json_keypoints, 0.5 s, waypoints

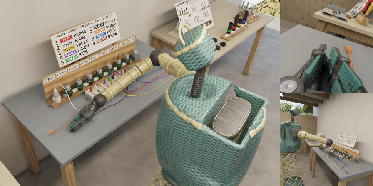R 704 165 34, 9 95 -31, 100 -10 0, 12. Base. Camera -266 944 1355, 41 -64 -65, -82 -58 5
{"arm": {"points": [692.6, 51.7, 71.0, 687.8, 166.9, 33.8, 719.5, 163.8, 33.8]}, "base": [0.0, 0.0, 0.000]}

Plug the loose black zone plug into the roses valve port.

{"arm": {"points": [743.9, 25.9, 259.9, 736.0, 107.5, 171.7, 756.0, 107.0, 171.7]}, "base": [0.0, 0.1, 0.000]}
